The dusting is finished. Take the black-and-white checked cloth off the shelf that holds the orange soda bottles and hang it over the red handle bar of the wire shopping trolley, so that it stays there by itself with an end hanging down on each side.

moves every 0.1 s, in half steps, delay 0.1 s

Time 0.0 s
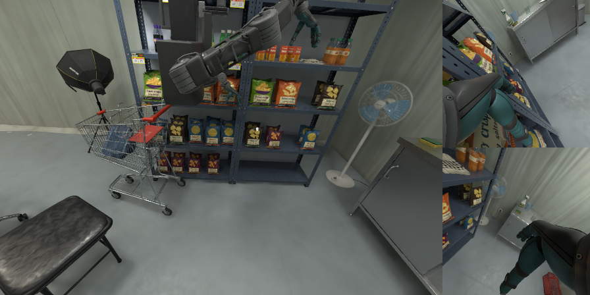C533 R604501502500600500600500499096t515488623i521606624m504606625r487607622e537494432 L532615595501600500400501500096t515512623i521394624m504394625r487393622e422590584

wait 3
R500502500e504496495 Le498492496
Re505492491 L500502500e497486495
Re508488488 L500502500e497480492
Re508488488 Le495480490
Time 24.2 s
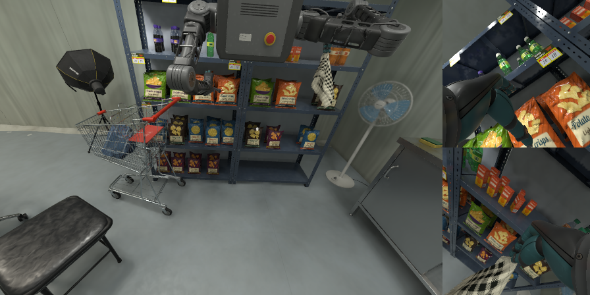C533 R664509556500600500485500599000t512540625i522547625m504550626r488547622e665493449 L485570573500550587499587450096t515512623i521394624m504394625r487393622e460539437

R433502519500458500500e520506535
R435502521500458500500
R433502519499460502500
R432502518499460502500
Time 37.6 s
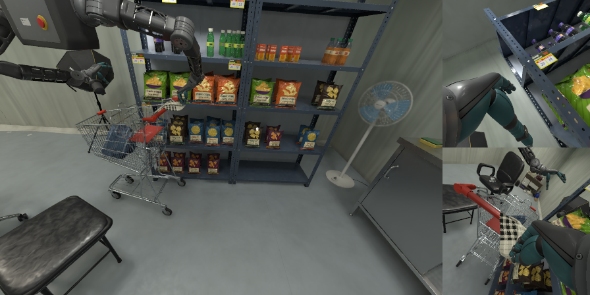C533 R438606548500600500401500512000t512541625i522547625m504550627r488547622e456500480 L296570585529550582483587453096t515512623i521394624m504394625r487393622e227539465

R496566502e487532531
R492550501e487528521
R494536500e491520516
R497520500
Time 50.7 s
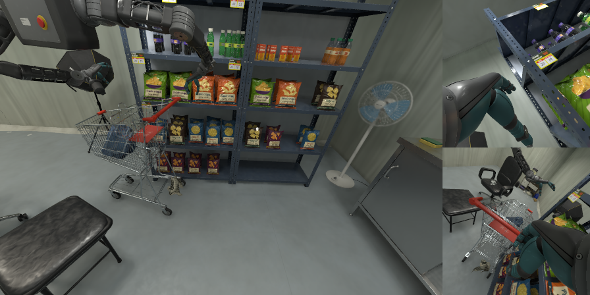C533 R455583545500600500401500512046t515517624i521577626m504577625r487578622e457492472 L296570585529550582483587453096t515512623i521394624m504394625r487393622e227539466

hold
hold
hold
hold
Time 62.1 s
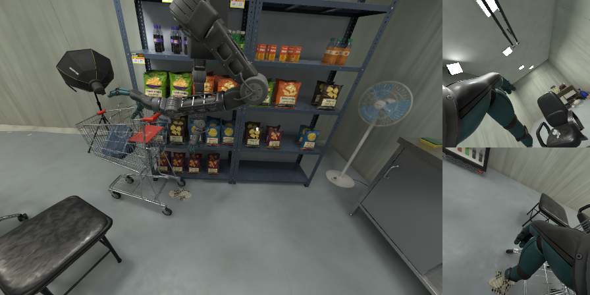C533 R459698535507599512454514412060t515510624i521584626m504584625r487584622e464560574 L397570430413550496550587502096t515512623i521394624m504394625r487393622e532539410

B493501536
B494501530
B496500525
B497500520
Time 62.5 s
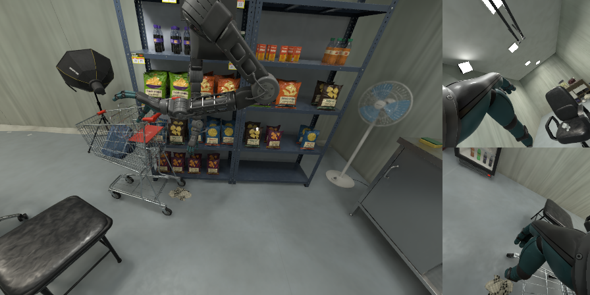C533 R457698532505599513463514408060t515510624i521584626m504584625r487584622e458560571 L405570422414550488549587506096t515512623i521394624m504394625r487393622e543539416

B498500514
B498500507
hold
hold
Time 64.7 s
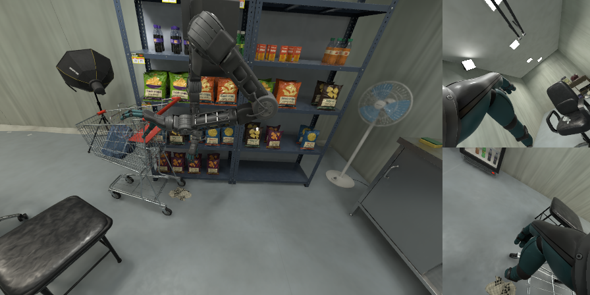C533 R456717532505599513466514407060t515510624i521584626m504584625r487584622e455579567 L408590420415550485549587508096t515512623i521394624m504394625r487393622e546557418

R500544500e500544503 L500542500e502544501
R500544503e500544500 L500544500e500544500
R500544500e499544502 L500544500e500544500
R500544500e499544502 L500544500e500546500
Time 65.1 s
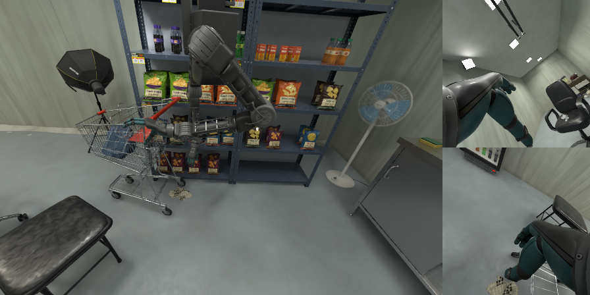C533 R456726532505599513466514407060t515510624i521584626m504584625r487584622e455588567 L408598420415550485549587508096t515512623i521394624m504394625r487393622e546566418

R500544500e499544504 L500542500e502544501
R500546500e500546500 L500546500e500546500
R500548500e501548496 L500548500e500546500
R500546500e501546498 L500548500e500546500
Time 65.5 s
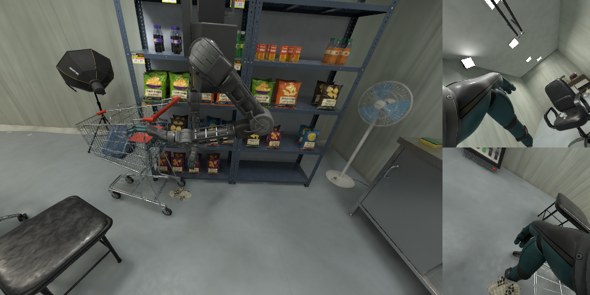C533 R456735532505599513466514407060t515510624i521584626m504584625r487584622e455597567 L408607420415550485549587508096t515512623i521394624m504394625r487393622e546575418

R500544500e500544503 L500542500e500544500
R500542500e500544506 L500542500e502544501
R500546500e500546497 L500546500e500546500
R500546500e500546497 L500546500e500546500
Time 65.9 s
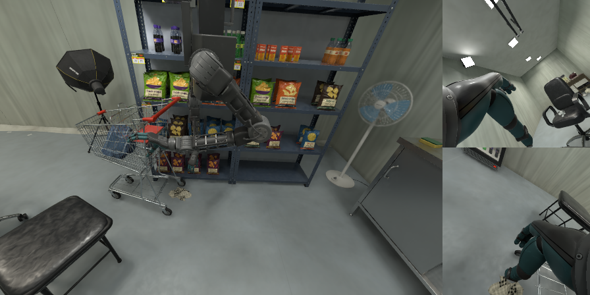C533 R456744532505599513466514407060t515510624i521584626m504584625r487584622e455606567 L408616420415550485549587508096t515512623i521394624m504394625r487393622e546584418

R500544500e500544500 L500544500e500546500
R500542500e499542504 L500542500e502544501
R500546503e500546497 L500546500e500544500
R500546500e501546498 L500546500e500546500
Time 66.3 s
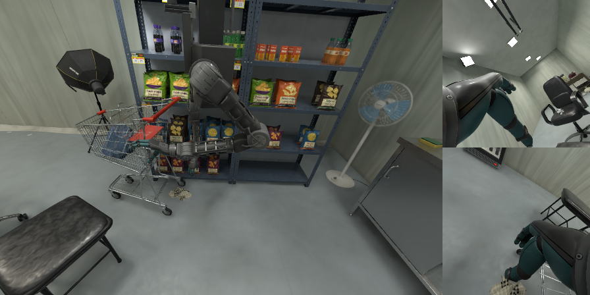C533 R456753532505599513466514407060t515510624i521584626m504584625r487584622e455615567 L408625420415550485549587508096t515512623i521394624m504394625r487393622e546593418

R498544499e500544503 L498544499e500544500
R500544500e500544500 L500544500e500544500
R500544503e500544500 L500544500e500544500
R500544500e500544497 L500544500e500544500
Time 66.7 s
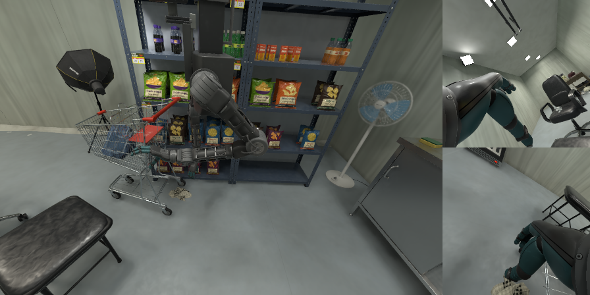C533 R456762532505599513466514407060t515510624i521584626m504584625r487584622e455624567 L408635420415550485549587508096t515512623i521394624m504394625r487393622e546603418

R501542498e500542503 L500542500e500542500
R500544500e500544500 L500542500e500544500
R500544500e500544503 L500544500e500544500
R500544500e500544503 L500544500e500544500
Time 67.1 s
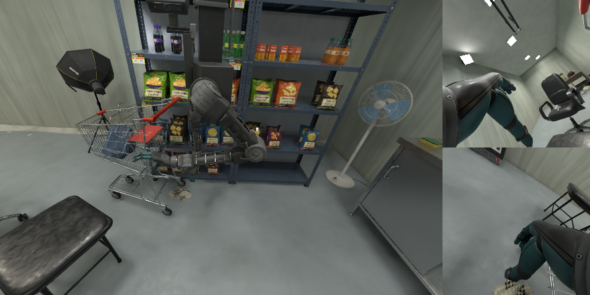C533 R456771532505599513466514407060t515510624i521584626m504584625r487584622e455633567 L408643420415550485549587508096t515512623i521394624m504394625r487393622e546611418

R500544500e500544500 L500546500e500544500
R500544500e499544502 L500542500e500544500
R498546499e500546500 L500544500e500544500
R500546500e500546500 L500546500e500546500
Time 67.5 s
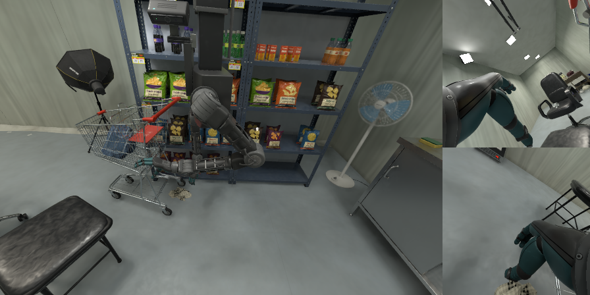C533 R456780532505599513466514407060t515510624i521584626m504584625r487584622e455642567 L408652420415550485549587508096t515512623i521394624m504394625r487393622e546620418

R500544500e500544500 L500546500e500546500
R500542500e499544502 L500544500e500544500
R500542500e500542503 L500542500e502544501
R500540500e501542508 L500540500e502542501
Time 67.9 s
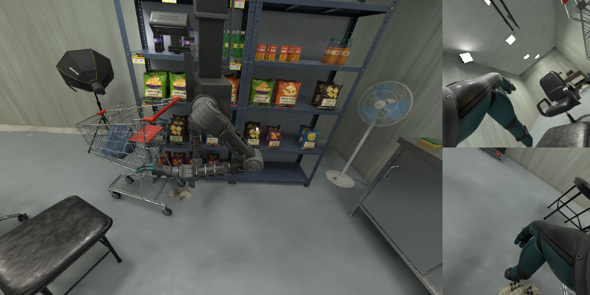C533 R456789532505599513466514407060t515510624i521584626m504584625r487584622e455651567 L408661420415550485549587508096t515512623i521394624m504394625r487393622e546629418

R500534500e502538520 L500534500e505540504
R500526500e500530521 L500526500e503534503
R502518501e501522511 L500520500e502524501
R502512501e500512500 L500512500e500512500
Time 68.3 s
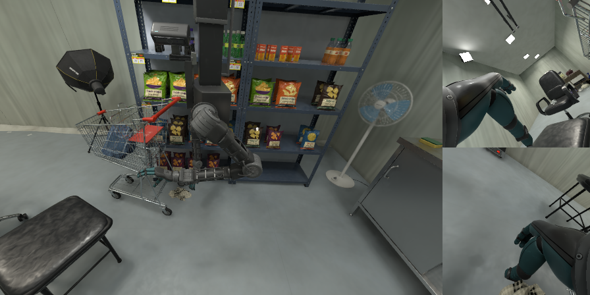C533 R456797532505599513466514407060t515510624i521584626m504584625r487584622e455659571 L408669420415550485549587508096t515512623i521394624m504394625r487393622e547638419

Re500506497
R500502497
hold
hold
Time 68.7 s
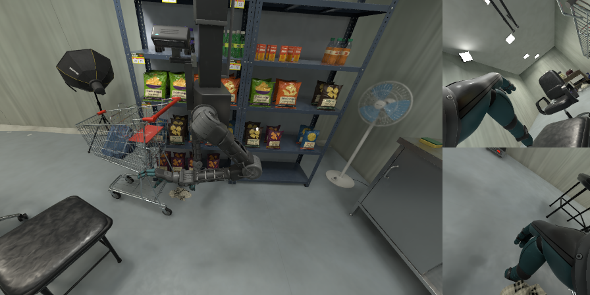C533 R456798532505599513466514407060t515510624i521584626m504584625r487584622e455660571 L408670420415550485549587508096t515512623i521394624m504394625r487393622e547639419

hold
R498500499t500503500m500499500r500499500
R492498501500506500500t500507500i500496500m500495500r500495500
R483494504500512500500
R475492508499520502500i500496500m500495500r500495500
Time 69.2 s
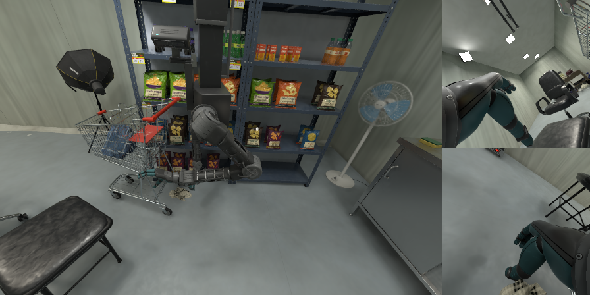C533 R455797532505599513463514408054t515514624i521583626m504582625r487582622e455660571 L408670419415550485549587508096t515512623i521394624m504394625r487393622e547639419

R469488508499524502500t500503500i500495500m500495500r500495500
R462486507497530503500i500495500
R458484509497534503500t500501500i500499500m500499500
R453482512497536503500t500508499i500496499m500498499
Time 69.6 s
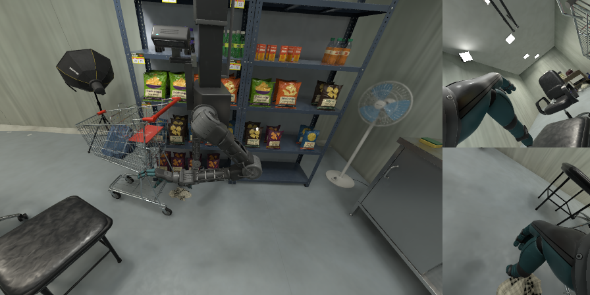C533 R449795533506599511447512416044t515518624i521577626m504576625r487576622e457658575 L408670420415550485549587508096t515512623i521394624m504394625r487393622e547639419

R451480511499536502500t500503500m500499500
R451482511499536502500t500507499i500494499m500497500
R453482509497536503500t500496500i500501500m500500501e508492515
R451482511497538503500e504494514
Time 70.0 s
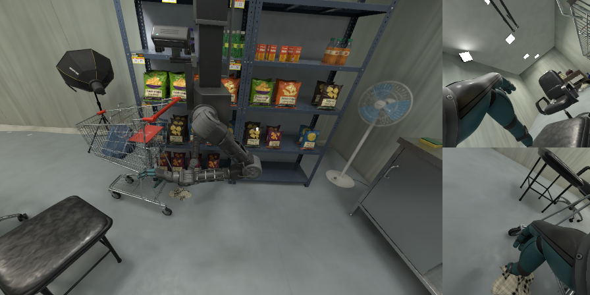C533 R439791536508599508428511432036t515523624i521573625m504574625r487576622e460657580 L408670420415550485549587508096t515512623i521394624m504394625r487393622e547639419

R454482511497536503500m500501500
R458484509497534503500
R462484507500530503500
R466486505499526502500
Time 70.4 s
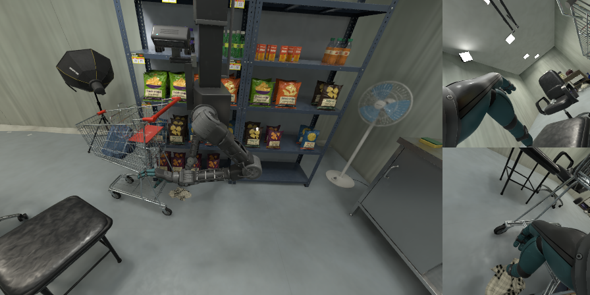C533 R430787538507600504413508451042t515518624i521575625m504575625r487576622e461656582 L408670420415550485549587508096t515512623i521394624m504394625r487393622e547639419

R472488505499522502500
R478492507499516502500
R485494505500512500500
hold
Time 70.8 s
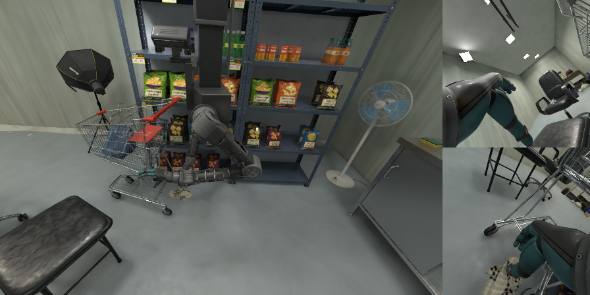C533 R425785539507600502407507464043t515518624i521576625m504575625r487576622e461655583 L408670420415550485549587508096t515512623i521394624m504394625r487393622e547639419

hold
R498500499
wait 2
R501504498 L500502500
R501510498e498510499 L500510500e500510500
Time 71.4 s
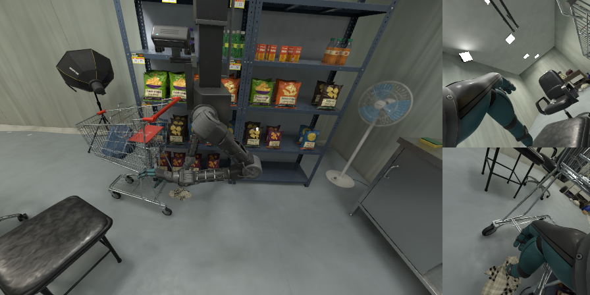C533 R424785539507600502406507466043t515518624i521576625m504575625r487576622e461655583 L408670420415550485549587508096t515512623i521394624m504394625r487393622e547639419

R500520500e500520500 L500520500e500520500
R499530502e500532503 L500532500e500532500
R502540501e500540500 L500540500e500540500
R501550498e500548494 L500550500e498546499
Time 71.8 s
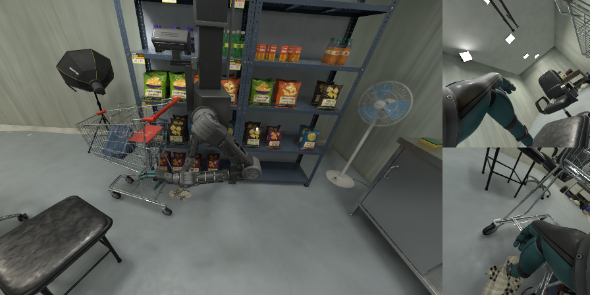C533 R424789539507600502406507466043t515518624i521576625m504575625r487576622e461658583 L408673420415550485549587508096t515512623i521394624m504394625r487393622e546642419

R500556500e499552489 L500556500e497548497
R500554500e501550490 L500554500e497546497
R499544502e501544498 L500544500e500544500
R500542500e502542501 L500540500e500542500
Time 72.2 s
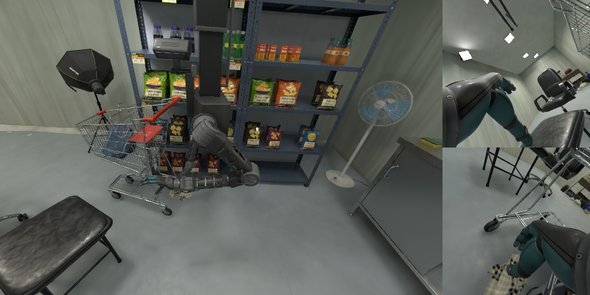C533 R424799539507600502406507466043t515518624i521576625m504575625r487576622e461668581 L408684420415550485549587508096t515512623i521394624m504394625r487393622e546652418

R502544501e500544500 L500542500e500544500
R501544498e499544502 L500544500e500544500
R498544499e499544502 L500544500e500544500
R499546502e500546500 L500546500e500544500
